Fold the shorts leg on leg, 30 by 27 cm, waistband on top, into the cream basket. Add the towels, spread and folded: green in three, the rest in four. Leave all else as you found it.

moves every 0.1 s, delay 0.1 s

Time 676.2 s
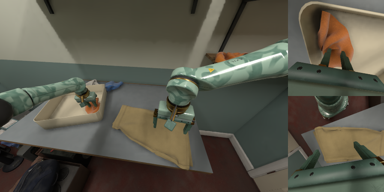C541 R528594304500600500402500522110e595515292 L410629371498598522401500489031e395554291 E500540

L506488484491500499500
L510493476490500499500
L514494470490500499500e494490496
L513496472492500499500e494492497
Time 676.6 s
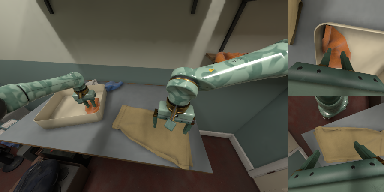C541 R528594304500600500402500522110e595515292 L413623362499600508401500489031e394550290 E500540

L509498479494500499500e496494498
L505501489e498498499
L502500497
hold
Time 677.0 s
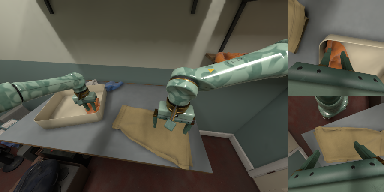C541 R528594304500600500402500522110e595515292 L417622355500600501401500489031e392547289 E500540

hold
L499505498
L498511496499500500500
L497516495
L498520495
